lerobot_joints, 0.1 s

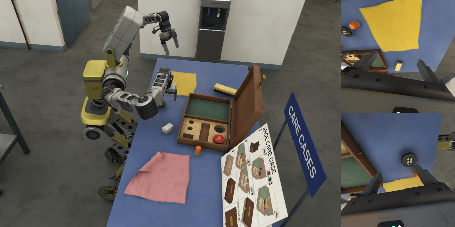R joints 119 49 -102 129 111 -69 1, 335 -97 104, 8 29 -95, -97 24 -1, 91. L joints 135 68 -98 116 114 -91 17, 381 247 230, 32 -22 -92, 57 82 0, 110. Torso joints 280. Base. Camera 276 -1286 1037, 5 75 -66, 100 -4 3
{"right_j1.pos": 119.5, "right_j2.pos": 48.8, "right_j3.pos": -102.2, "right_j4.pos": 128.6, "right_j5.pos": 110.7, "right_j6.pos": -69.0, "right_j7.pos": 0.7, "right_grip.pos": 83, "left_j1.pos": 135.3, "left_j2.pos": 68.1, "left_j3.pos": -98.3, "left_j4.pos": 115.8, "left_j5.pos": 114.3, "left_j6.pos": -90.8, "left_j7.pos": 16.7, "left_grip.pos": 100, "t1.pos": 280.0, "forward.pos": 0.0, "left.pos": 0.0, "turn_left.pos": 0.0}

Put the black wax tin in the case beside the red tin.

{"right_j1.pos": 118.4, "right_j2.pos": 44.6, "right_j3.pos": -101.0, "right_j4.pos": 131.3, "right_j5.pos": 110.3, "right_j6.pos": -66.8, "right_j7.pos": 3.4, "right_grip.pos": 83, "left_j1.pos": 135.3, "left_j2.pos": 68.2, "left_j3.pos": -98.4, "left_j4.pos": 115.9, "left_j5.pos": 114.2, "left_j6.pos": -90.8, "left_j7.pos": 16.7, "left_grip.pos": 100, "t1.pos": 280.1, "forward.pos": 0.0, "left.pos": 0.0, "turn_left.pos": 0.0}
